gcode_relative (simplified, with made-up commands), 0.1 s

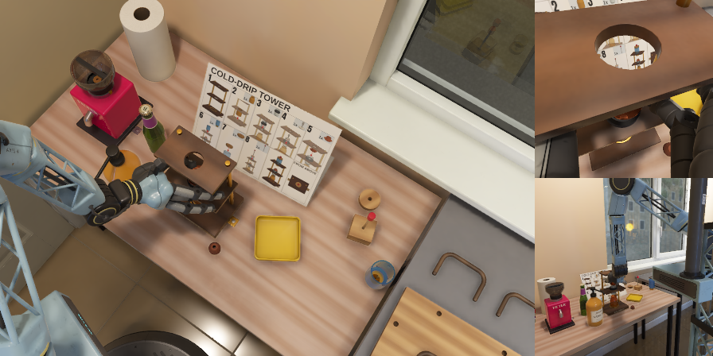R 573 334 237, 85 -9 -52, -10 -99 1, 25, tips 0 -25 176, 30 95 177, 0 24 178, -30 94 176. Base. Camera 364 -162 1505, 26 27 -93, 77 -64 3

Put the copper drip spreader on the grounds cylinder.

G91 G1 X-0.1 Y-0.4 Z-2.5 A0.0 B1.1 C0.0 S10.9
